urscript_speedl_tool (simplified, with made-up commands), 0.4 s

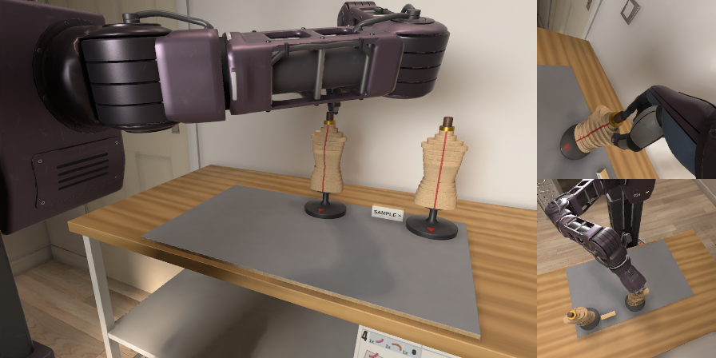R 151 81 788, 0 100 2, -6 -2 100, 19, tips 13 17 104, 13 60 105, 6 37 62, -8 34 56, -18 33 50. Base. Camera 360, 0 31 95, 100 1 0

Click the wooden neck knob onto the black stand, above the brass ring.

speedl(in_tool([0.005, 0.002, -0.024, 0.00, 0.00, 0.00]), a=5)
rq_move(194)
set_thumb([0.000, 0.000, 0.000])
set_index([0.000, 0.002, 0.001])
set_middle([0.000, 0.000, 0.000])
set_ring([0.000, 0.000, 0.000])
set_little([0.000, 0.000, 0.000])
set_base([0.000, 0.000, 0.000])
